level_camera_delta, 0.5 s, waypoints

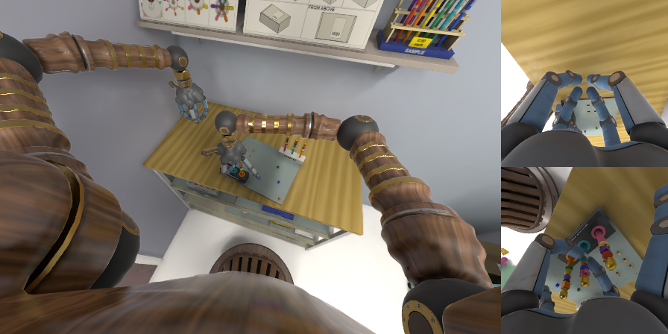R -83 688 442, 0 100 1, 49 0 87, 12, tips 0 -16 163, 137 0 164, 0 16 163, -141 0 162. L -275 591 678, 0 100 0, -18 0 98, 19, tips 0 19 179, 20 0 179, 0 -20 179, -19 0 179. Base. Camera 1618, 0 84 54, 100 0 0

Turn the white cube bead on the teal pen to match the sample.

R500500500500500500509t500496500i507500495m500505500r497500497 L500500500500500500499i500500500m500500500r500500500 B500500500
